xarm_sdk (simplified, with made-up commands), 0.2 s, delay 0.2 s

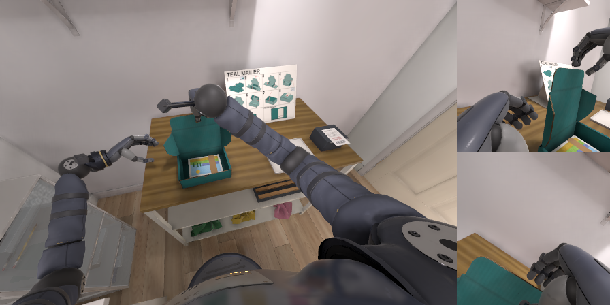R 599 -16 1093, 35 11 -93, 93 2 36, 31, tips 15 22 125, 21 66 125, 4 68 125, -12 68 122, -27 79 109. L 567 175 976, -7 -83 -55, -87 33 -38, 52, tips 15 -14 124, 21 -81 126, 4 -81 125, -13 -80 122, -28 -82 109. Base. Head -14 50. Camera 125 -19 1424, 62 -16 -77, -24 -97 0
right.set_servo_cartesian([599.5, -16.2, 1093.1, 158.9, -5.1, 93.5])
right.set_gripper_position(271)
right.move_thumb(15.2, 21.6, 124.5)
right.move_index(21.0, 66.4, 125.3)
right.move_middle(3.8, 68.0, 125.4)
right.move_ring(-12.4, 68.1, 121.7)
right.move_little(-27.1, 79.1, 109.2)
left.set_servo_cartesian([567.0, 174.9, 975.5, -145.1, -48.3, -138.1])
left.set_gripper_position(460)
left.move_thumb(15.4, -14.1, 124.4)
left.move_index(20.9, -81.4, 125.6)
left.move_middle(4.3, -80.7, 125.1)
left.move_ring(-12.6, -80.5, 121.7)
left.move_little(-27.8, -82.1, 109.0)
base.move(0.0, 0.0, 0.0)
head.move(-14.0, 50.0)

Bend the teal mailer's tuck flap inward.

right.set_servo_cartesian([615.8, -16.1, 1077.1, 158.6, -5.3, 93.5])
right.set_gripper_position(164)
right.move_thumb(15.2, 28.6, 124.5)
right.move_index(20.9, 64.0, 125.3)
right.move_middle(3.8, 64.1, 125.4)
right.move_ring(-12.4, 64.1, 121.7)
right.move_little(-27.3, 70.7, 109.1)
left.set_servo_cartesian([604.3, 156.7, 993.2, -133.7, -49.4, -149.7])
left.set_gripper_position(445)
left.move_thumb(14.4, -14.1, 124.4)
left.move_index(20.9, -79.4, 125.6)
left.move_middle(4.3, -79.7, 125.1)
left.move_ring(-12.7, -79.9, 121.7)
left.move_little(-27.8, -82.6, 108.9)
